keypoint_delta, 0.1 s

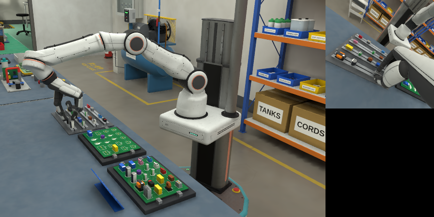R -405 555 1373, -5 100 -2, 88 5 48, 5, tips 21 47 176, 22 84 178, 9 62 105, -14 57 94, -30 55 85. Base. Camera 605, 1 35 94, 100 -3 0

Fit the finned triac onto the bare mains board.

R500500500504500502496500498t500504500i500495500m500500500r500500500l500500500 B500500500
